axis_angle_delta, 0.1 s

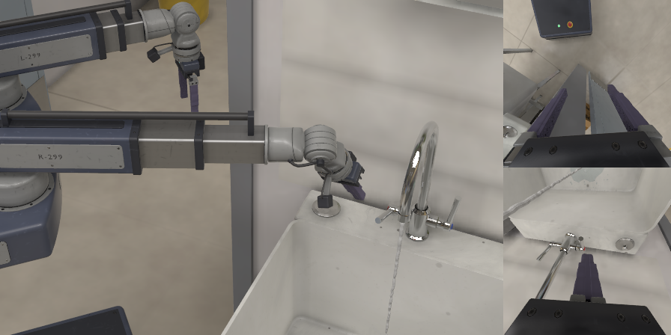R 726 -341 477, 51 20 -83, -61 77 -18, 0. L 509 170 437, 0 0 -100, 0 100 0, 80. Camera 41 -1521 1631, 27 73 -63, 94 -35 0

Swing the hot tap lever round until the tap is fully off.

right position: 0.0 0.0 -2.8; rotation: -0.33 0.94 -0.06 0.1
left position: 0.0 0.0 -2.8
